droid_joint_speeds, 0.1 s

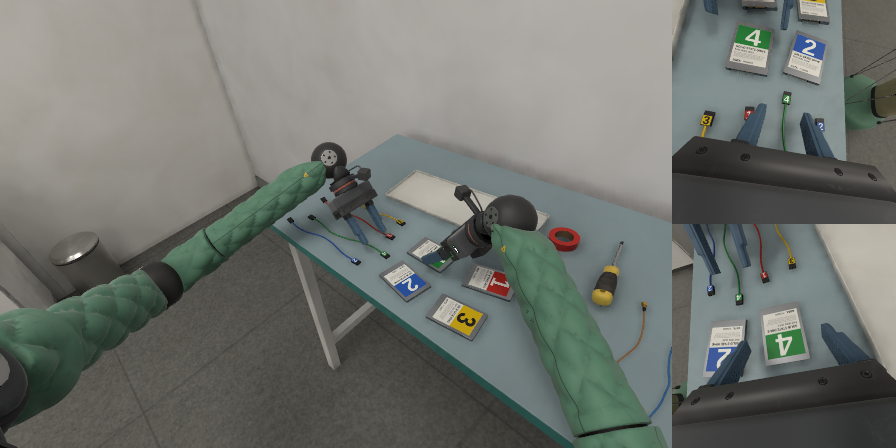R joints 58 5 -59 76 -104 69 -38, 836 275 44, -3 68 -73, 100 5 0, 99. L joints 28 48 -15 93 -87 96 -69, 757 427 44, -1 -66 -75, -100 2 0, 48. Torso joints 679. Camera 332 -143 671, 39 67 -63, 78 -60 -16

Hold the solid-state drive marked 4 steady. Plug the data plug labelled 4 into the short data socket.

[-0.02, -0.05, -0.03, -0.03, -0.06, -0.06, 0.06, 0.24, -0.01, -0.03, -0.03, 0.04, -0.02, -0.03, 0.04, 0.72, 0.000]
